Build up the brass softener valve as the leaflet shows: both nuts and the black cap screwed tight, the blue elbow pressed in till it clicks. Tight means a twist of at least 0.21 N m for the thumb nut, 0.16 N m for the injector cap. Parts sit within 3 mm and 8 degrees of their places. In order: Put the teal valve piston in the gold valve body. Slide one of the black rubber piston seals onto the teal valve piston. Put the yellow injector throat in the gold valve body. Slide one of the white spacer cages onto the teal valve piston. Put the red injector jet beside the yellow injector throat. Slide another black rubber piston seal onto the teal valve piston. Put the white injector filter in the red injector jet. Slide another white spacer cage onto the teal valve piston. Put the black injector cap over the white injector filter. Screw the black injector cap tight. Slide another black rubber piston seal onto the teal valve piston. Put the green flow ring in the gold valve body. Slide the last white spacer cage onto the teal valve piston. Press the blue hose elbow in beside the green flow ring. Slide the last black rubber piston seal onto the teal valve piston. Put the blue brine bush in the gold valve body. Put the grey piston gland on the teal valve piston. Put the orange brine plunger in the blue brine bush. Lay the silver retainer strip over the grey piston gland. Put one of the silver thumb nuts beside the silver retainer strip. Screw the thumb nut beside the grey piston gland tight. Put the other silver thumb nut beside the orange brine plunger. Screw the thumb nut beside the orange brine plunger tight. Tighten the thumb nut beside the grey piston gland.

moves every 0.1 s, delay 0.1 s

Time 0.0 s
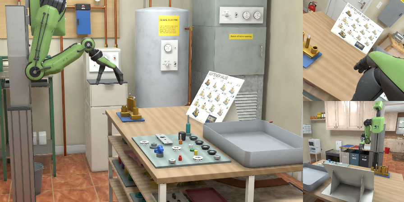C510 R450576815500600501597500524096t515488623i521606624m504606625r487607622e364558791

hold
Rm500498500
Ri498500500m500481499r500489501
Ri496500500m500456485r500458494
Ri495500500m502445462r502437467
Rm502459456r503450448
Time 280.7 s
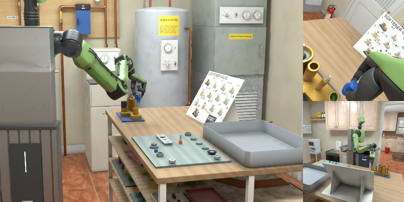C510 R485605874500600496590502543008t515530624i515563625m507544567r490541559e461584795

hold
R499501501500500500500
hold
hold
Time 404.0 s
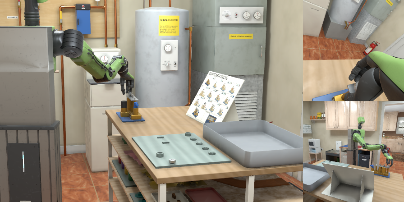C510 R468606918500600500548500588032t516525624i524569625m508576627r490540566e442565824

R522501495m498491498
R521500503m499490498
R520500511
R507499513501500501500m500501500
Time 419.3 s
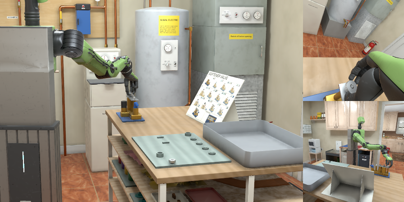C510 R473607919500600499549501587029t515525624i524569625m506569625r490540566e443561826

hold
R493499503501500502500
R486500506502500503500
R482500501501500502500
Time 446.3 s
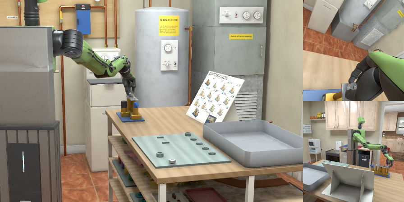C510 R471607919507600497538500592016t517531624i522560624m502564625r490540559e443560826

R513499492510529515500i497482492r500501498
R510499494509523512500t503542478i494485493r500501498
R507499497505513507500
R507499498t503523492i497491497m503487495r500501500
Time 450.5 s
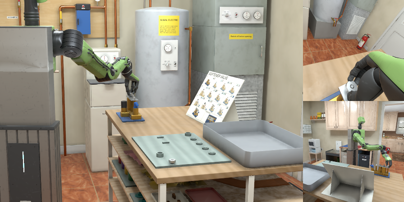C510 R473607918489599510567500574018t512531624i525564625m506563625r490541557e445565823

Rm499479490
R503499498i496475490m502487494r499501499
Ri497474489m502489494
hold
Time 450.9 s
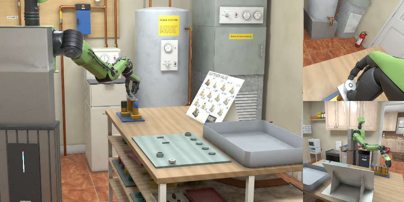C510 R474607917489599510568501573014t514532623i527565626m503556623r490542556e445565823

Ri491473488
R499499503501500500500i486473487m501500500
R498499505t509529487i490476491
R497499506t503510497i502488497m500501501
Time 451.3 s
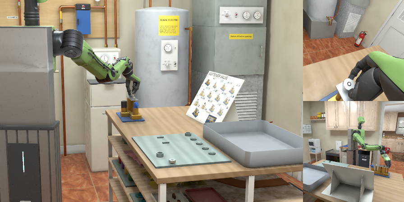C510 R474607917488599510569501572007t512536622i528566626m505548618r489543556e445565822

R496499506501499500500t501499500i505499499m500501500
Rt501498500i505501500m499503501
Rt502498499i503503499m500505501
Rt502497500i502504500m500507502
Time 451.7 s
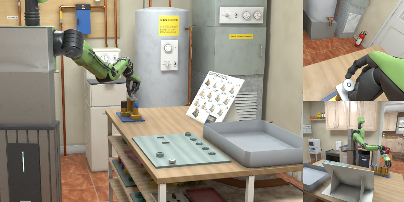C510 R474607917488599510569501572010t511532623i533567625m505547617r489543556e445565823

Rt503490501i497507500m500520506r500498504
Rt504489502i496505501m501527509r501497506
Ri494502500m502532510r501498508
Rt501497501i495499500m502530508
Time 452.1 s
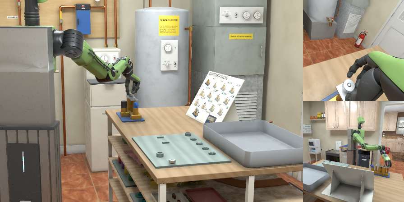C510 R473606918488599511568500573036t515521624i529573626m506572625r490540562e444565823

R501501500t500501500i495499500m501504501r500500504
Rm500493500
R502499498500501500500t500501500i498500500m500490499
hold
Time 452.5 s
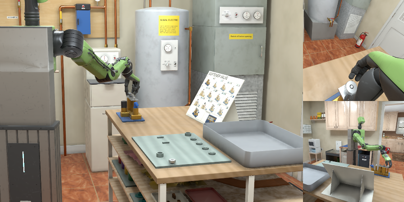C510 R473607918488599511569500573036t515522624i524572626m507574626r490540565e445565823

hold
R499500501r500500501
hold
R499500500499498499500
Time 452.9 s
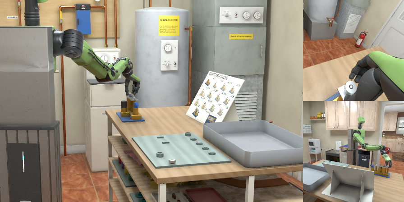C510 R474607918488599511569500572035t515522624i524572625m507572625r490540566e445565823

R497500501495488494500
R495499503491478488500
R494499503490473485500
R494500503492473485500t500504500i500495500m500496500
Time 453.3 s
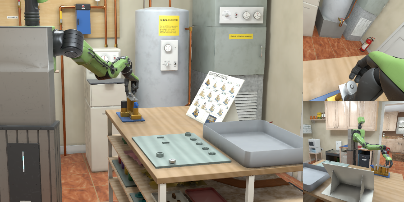C510 R473607918501600499547501588035t515522624i524572625m507572625r490540566e443561826

R496500501496483490500t500505500m500495500
R498500500498494496500t500505500i500495500m500495500
Rt500504500i500494500m500495500
R500499501500500500500t500504500i500495500m500499500
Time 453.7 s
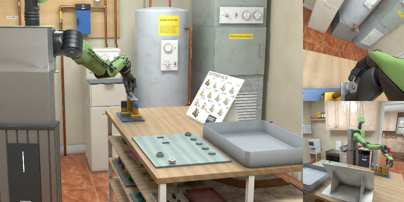C510 R472607919511599495533501594024t515527624i524566626m507567626r490540566e442560827

R500500500t500504500i500494500
Rt500501500i500499500m500499500
Rt501517495i498492497m499490497r500501498
Rt504533486i497484493m499482492r500500497
Rt506543477i496478490m499477489r500500497
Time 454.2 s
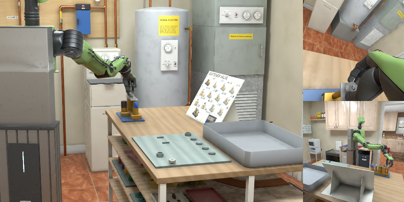C510 R472607919511599495533501594019t515529624i524562625m506565625r490540565e442560827

Rt505542478r500500497
Rt505542478i497478491r500500497
R501499499501502501500r500500497
R504499498503512507500i497479491m495477489r500500497
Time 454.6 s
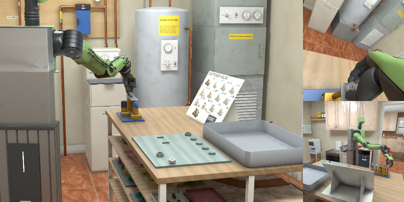C510 R472607919510599496534500594017t516530624i526559625m510566625r490540561e442561826

R507500497506522512500t505542477i494482492r500501497
R510500494509527515500
R511500492510527514500i494485494m498475488r500501498
R511500492506518509500
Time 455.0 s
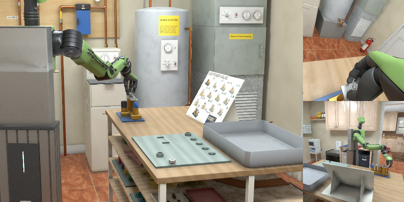C510 R472607919494600506560499580016t514532624i525558625m506567626r490541558e443563825

R510500493502508504500t508540478i495482492m499474487r500501498
hold
Rt508539479i494480490r500501499
hold
R508500496t506540479m500476489
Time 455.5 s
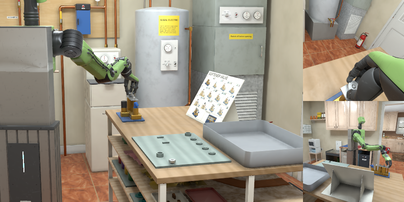C510 R472607919489599511568500574016t514532623i526560625m506567626r490543556e444566823

R506499498500502501500t504531486i495485493m500482492
R504499498500501501500t501512496i498494498m499493498
Rt499500500i500499500m497500500
Rt499499500i500501500m499502500
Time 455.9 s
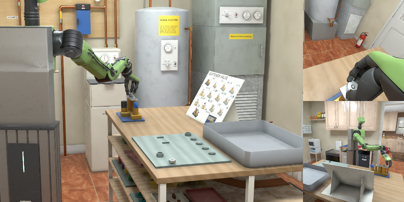C510 R472607918488599511568500573019t515530624i526562625m507567626r490543556e444565823

R503500498t500498500i500502500m499504500
R502500499t500498499i500502499m499505500
Rt500492499i500508499m499507500r500498504
Rt500492500i497509499m500503500r500497506
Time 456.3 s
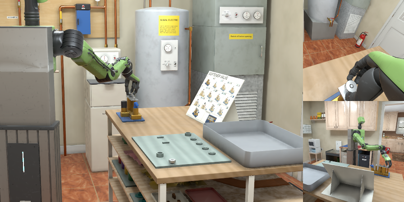C510 R473607918488599511569501573027t515527624i527566625m506571626r490543556e445565823

R499499500t500495501i497507500m501500500r500498508
Rt500499501i497501501m501498500
Rt500501500r500500504
hold
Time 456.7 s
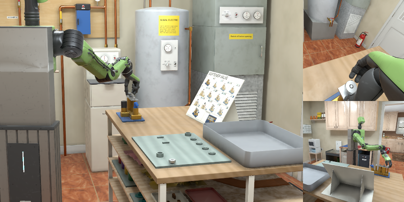C510 R473606918488599511569501573037t515520624i524573626m506573626r490540564e444565823

R500500500t500501500
hold
R501500499
hold
R501499500
R500493500
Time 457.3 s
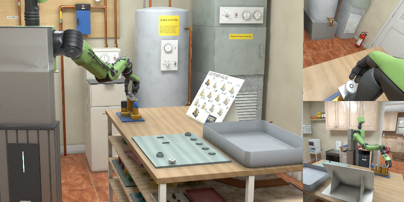C510 R473607918488599511569500573035t515522624i524572626m506572626r490540566e444565823

R500486500500501500500
R500483500
R500484500
R500491500
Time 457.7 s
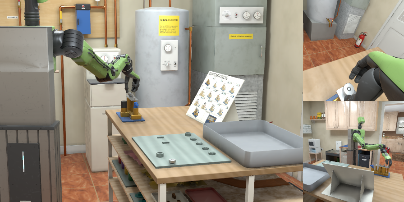C510 R473601918488599511569500572035t515522624i524572626m506572626r490540566e445564824

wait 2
R499500500
hold
Rt500499500i500501500m500499499
Rt500492501i499510501m499491495
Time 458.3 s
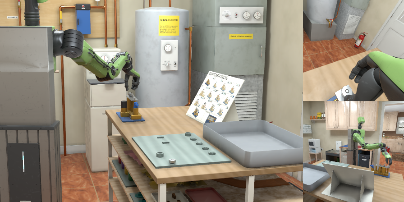C510 R473600918488599511569501572035t515522624i524572626m506572626r490540566e445564824

Rt500480502i496522501m499475477
Rt500472500i494528499m499475462
Rt500475497i494523496m503485462
Ri495512497m502496474
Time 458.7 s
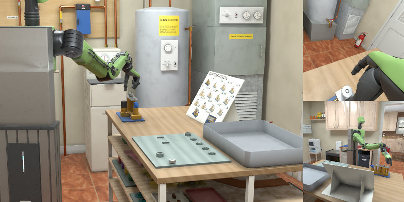C510 R473600918488599511569501572059t515498626i519598626m506546594r490540566e445564824

Rm500499488
Rm500499494
hold
hold
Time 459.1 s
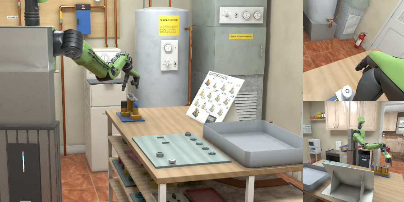C510 R473600918488599511569501572071t515488623i515606624m506544575r490540566e445564824

hold
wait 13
R508499494499500498500t500511502i500489502
R517497487497499496500t500517502i500483502
R526496479495498493500t500516501i500485501
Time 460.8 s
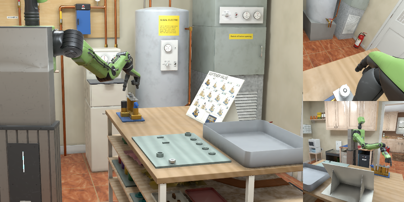C510 R477599915491599509569500573057t515497625i515595626m506544574r490540566e447565822

R531495474494498492500t500511500i500489500
R534497471493498491500t500510500i500489500
R535499470493498491500t500513500i500489500
R534500469493498490500t500501500i500498500
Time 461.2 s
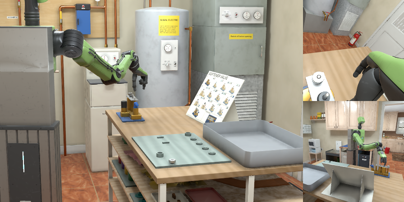C510 R491598903504600499567498575034t515513625i515580626m506544574r490540566e454568816

R533501467493498490500t501512499i501490499m500500499r500501499
R533502467492498490500t500500499i500496500m499500500r500500501
R533502467492498490500t500503500m499500500r500500501
R531501468493498490500t500508499i500491499m500500499r500500501
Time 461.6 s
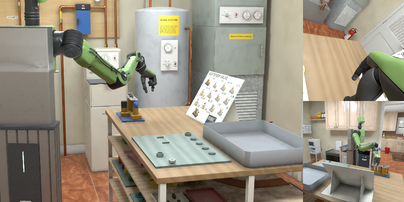C510 R504598891517598490564497577026t515518624i516574625m506544574r490540566e461571809

R528501469493499491500t502523495i503477494m501500497r500500497
R523500475494499493500t500501500i499502500m501500500r500501500
R517500482495499494500t500492501r500500501
R509500490
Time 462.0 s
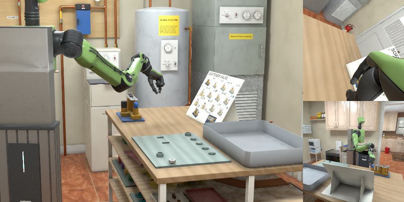C510 R516598878530593481562496578017t515525624i515570625m507543573r490541566e469573799

R503500496
Ri500501500
hold
B500500501
B500500508
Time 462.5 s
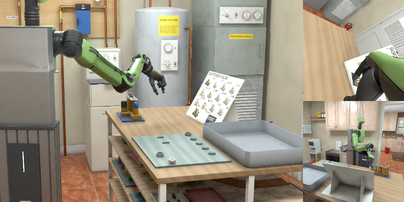C510 R517599877531593480562496578025t515519624i515575625m507544574r490540566e469573799

B500500520
R499499501 B500500535
R498499502 B500500549
B500500560
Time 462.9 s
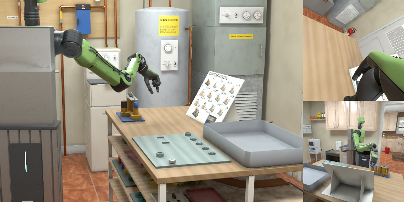C510 R504598890532593483554496584025t515519624i515575625m507544574r490540566e463573808

R498500500 B500500568
B500500572
R499500500 B500500575
B500500574
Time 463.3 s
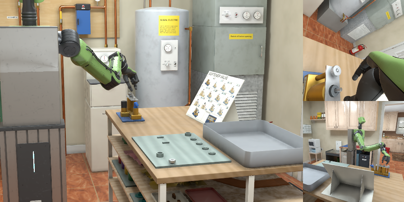C510 R468598914535593490535496593025t515519624i515575625m507544574r490540566e446573825

B500500569
B500500561
B500500552
B500500540
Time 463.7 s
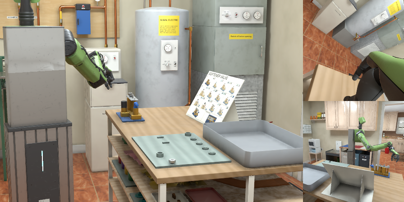C510 R434598929536593497517496598025t515519624i515575625m507544574r490540566e429573837

R501500500 B500500526
B500500512
R502500500
hold
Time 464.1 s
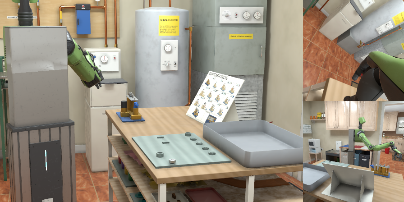C510 R424598932537593499513496599025t515519624i515575625m507544574r490540566e424573840

hold
hold
hold
R510501497500500497500
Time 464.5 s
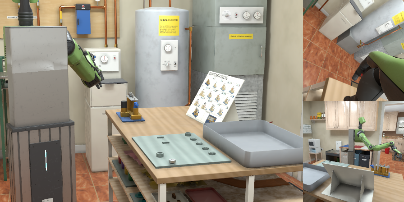C510 R425599932537593499513496599025t515519624i515575625m507544574r490540566e424573840

R521503495499499494500
R532504492499499491500
R537505490499498489500
R542505489498498488500
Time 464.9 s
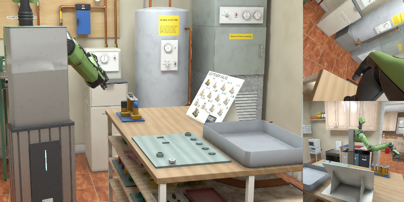C510 R438600928548588498510496599025t515519624i515575625m507544574r490540566e432573836

R543504488498498487500
R544504487498498487500
R543504487498498487500
R542503488497498488500
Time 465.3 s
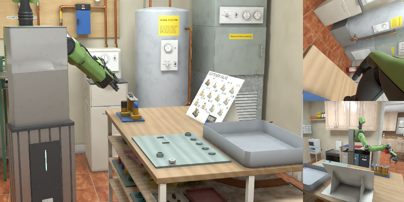C510 R457602923564577497507498600025t515519624i515575625m507544574r490540566e444572830

R539502488497498488500
R531502490498498490500
R523501493499499493500
R512500496
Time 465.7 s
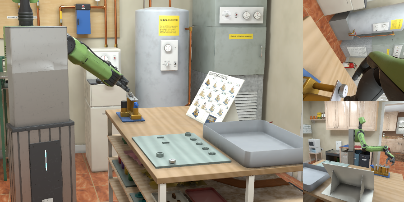C510 R471602919574567497504500600025t515519624i515575625m507544574r490540566e452569825

R504499498499500499500
hold
R499500500500500500500
R499501500i500499500
R499506500500499500500t500508499i501492499r500500499
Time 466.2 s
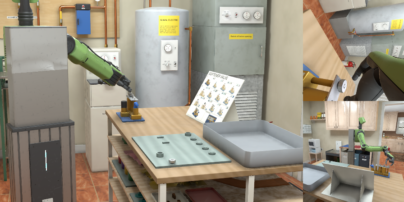C510 R472602919575567497504500600025t515519624i515575625m507544574r490540566e453569825

R499511500500498501500t500502500i500498500
R499511500500498501500t500510498i501490498m500500499
R499508500t500498501i500502501m499500501
R499506499500499500500r500500501
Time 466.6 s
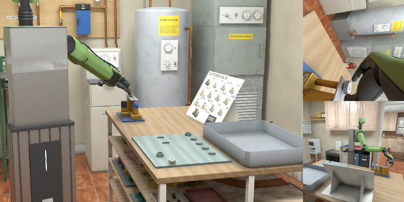C510 R472606919574567498502501600018t515524624i515569625m507544574r490540566e452570824

R499504499500499500500t500495501i499505501m500500501
R499502500t500498500
hold
hold
